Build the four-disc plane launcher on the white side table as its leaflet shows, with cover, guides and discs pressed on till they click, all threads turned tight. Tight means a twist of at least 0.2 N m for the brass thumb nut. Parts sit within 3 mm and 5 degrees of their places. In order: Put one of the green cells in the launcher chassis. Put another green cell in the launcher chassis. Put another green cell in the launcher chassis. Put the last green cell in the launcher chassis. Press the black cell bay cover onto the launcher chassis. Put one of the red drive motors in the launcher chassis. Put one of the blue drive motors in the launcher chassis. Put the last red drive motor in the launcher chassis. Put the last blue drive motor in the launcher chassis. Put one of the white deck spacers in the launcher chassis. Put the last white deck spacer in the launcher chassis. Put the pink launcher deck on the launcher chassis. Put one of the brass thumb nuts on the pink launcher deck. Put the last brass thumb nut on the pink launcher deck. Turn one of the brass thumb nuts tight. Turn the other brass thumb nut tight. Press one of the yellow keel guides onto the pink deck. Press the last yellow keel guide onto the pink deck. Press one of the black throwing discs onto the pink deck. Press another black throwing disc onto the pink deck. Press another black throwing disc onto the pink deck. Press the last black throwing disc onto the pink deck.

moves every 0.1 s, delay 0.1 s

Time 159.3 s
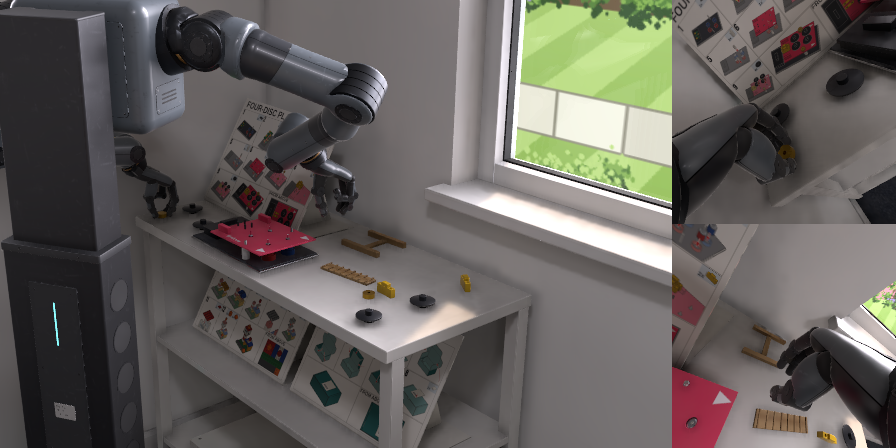C519 R501671774498600501586501551026t517525623i525568624m506568624r487540567e513585684 L390699844497600504422500437019t517469623i525434624m506433624r487459565e319630761

Lr500500497
Lm500506499r500500497
Li500505499r500500497
hold
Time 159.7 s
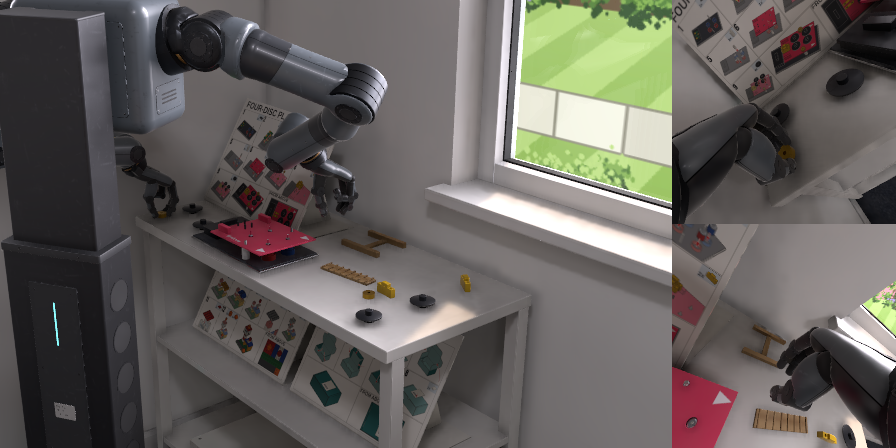C519 R501671774498600501586501551026t517525623i525568624m506568624r487540567e513585684 L390699844497600504422500437018t517469623i525435624m506435624r487459561e319630761

L500497500r500499497
L500492500
L499483500
L499473499r500499499
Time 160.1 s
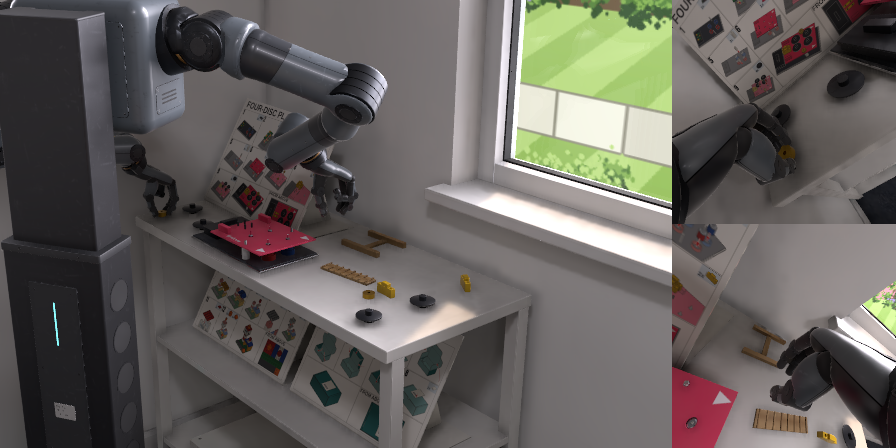C519 R501671774498600500586501551026t517525623i525568624m506568624r487540567e513585684 L390697845497600504422500437018t517469623i525435624m506435624r487459558e319629761

L503464495
L510457488500502500500
L519462477500505500500
L529478464500507500500
